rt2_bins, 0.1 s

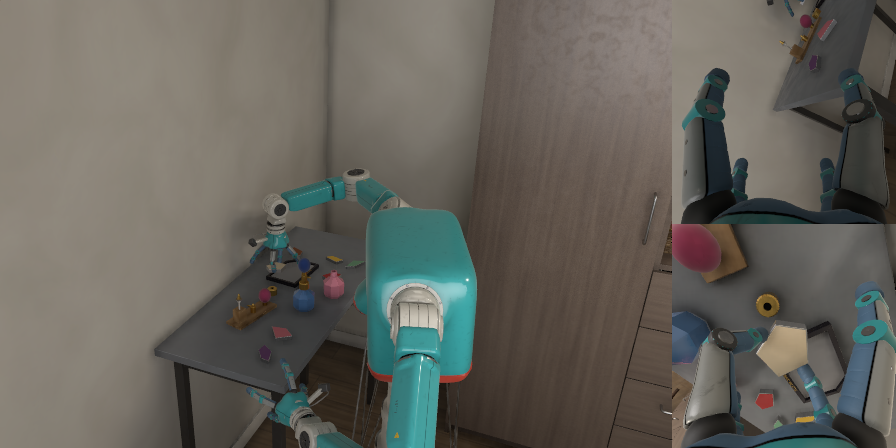R 423 -446 91, 0 -1 -100, -14 -99 1, 47, tips 0 -30 123, 85 0 117, 0 31 123, -85 0 117. L 345 167 74, 53 -84 -7, -82 -50 -28, 126, tips 0 73 123, 73 0 123, 0 -73 123, -73 0 123. Base. Camera 172 1425 1098, 3 -91 -41, -100 -4 2

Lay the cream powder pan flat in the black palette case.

0 118 112 123 128 128 125 189 128 128 128 128 128 128 128 128 128 128 128 128 128 128 128 128 128 128 0 128 128 128 128 128 128 128 128 128 128 128 128 128 128 128
